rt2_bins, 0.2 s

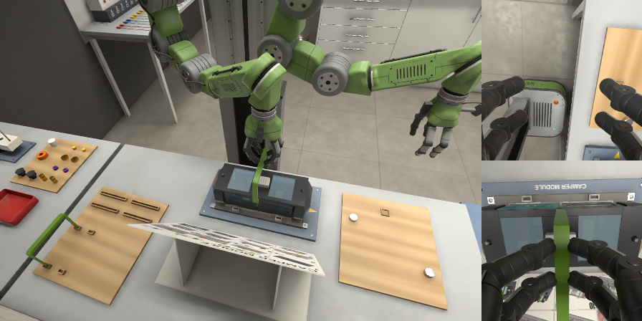R 323 150 218, 0 -1 -100, 0 100 -1, 8, tips 19 -12 146, 18 13 146, -18 12 146, -18 -12 146. L 150 590 199, 0 0 -100, 100 5 0, 69, tips 18 43 147, 18 -42 146, -18 -42 147, -18 42 146. Base. Camera 825 262 776, -63 -23 -74, -27 96 -6

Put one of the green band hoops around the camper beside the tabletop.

0 123 155 128 128 128 128 255 128 128 128 128 128 128 128 128 128 128 128 128 128 128 128 128 128 128 114 128 128 128 128 128 128 128 128 128 128 128 128 128 128 128
